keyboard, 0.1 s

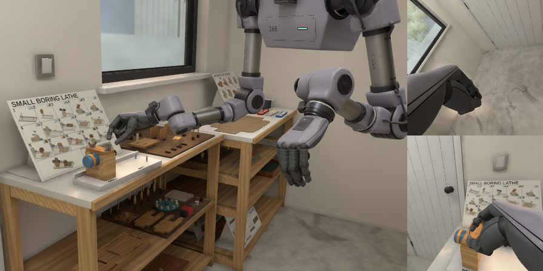R -286 334 1199, -50 74 -45, -83 -25 50, 5, tips 14 32 124, 22 61 125, 5 43 73, -11 40 65, -27 37 59. L 209 280 745, 11 99 -12, 87 -4 50, 0, tips 15 -41 124, 21 -51 125, 5 -50 125, -11 -51 122, -29 -52 109. Base. Camera 493, 1 25 97, 100 -4 0

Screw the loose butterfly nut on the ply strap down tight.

R> a1 r4 i5 q5 l2
